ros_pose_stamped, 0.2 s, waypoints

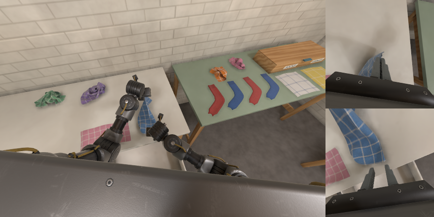R 394 81 886, 32 16 -93, 15 -98 -11, 30. L 611 178 971, 50 -1 -87, 13 -99 9, 2. Base. Head 6 57. Camera 119 7 1597, 54 5 -84, 10 -99 0
right_pose: {position: {x: 0.3944, y: 0.0806, z: 0.8863}, orientation: {x: -0.981, y: -0.063, z: -0.170, w: 0.069}}
right_gripper: {position: 0.0298}
left_pose: {position: {x: 0.6106, y: 0.1778, z: 0.9711}, orientation: {x: 0.963, y: 0.076, z: 0.258, w: 0.025}}
left_gripper: {position: 0.0024}
base: {forward: 0.0000, left: 0.0000, turn_left: 0.000}
head: {pan: 0.100, tilt: 0.999}

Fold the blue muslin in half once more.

right_pose: {position: {x: 0.3874, y: 0.0931, z: 0.8792}, orientation: {x: -0.983, y: -0.054, z: -0.162, w: 0.067}}
left_pose: {position: {x: 0.6106, y: 0.1777, z: 0.9711}, orientation: {x: 0.963, y: 0.076, z: 0.258, w: 0.025}}
left_gripper: {position: 0.0056}
head: {pan: 0.101, tilt: 0.999}
